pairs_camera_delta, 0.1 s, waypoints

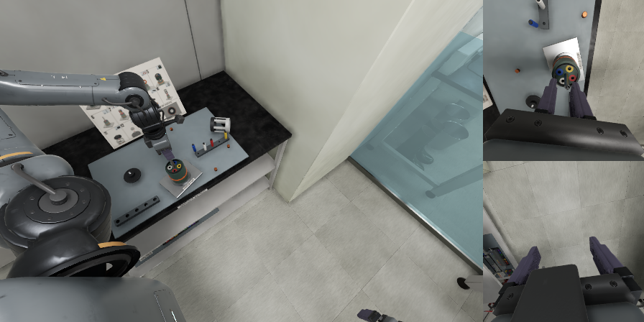R 414 522 604, 0 51 86, 58 70 -41, 94. L -278 -31 753, 1 51 86, 43 78 -46, 27. Base. Head 55 59. Camera 1623, 0 -51 -86

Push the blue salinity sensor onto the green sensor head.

R: position x=+0 y=-1 z=-1 | L: position x=+20 y=-47 z=+39 rotation rx=-0.3 ry=-0.3 rz=+0.5 grip=+3 | base forward=+0 left=+0 turn_left=+0.0 | head pan=-0.4 tilt=+0.0
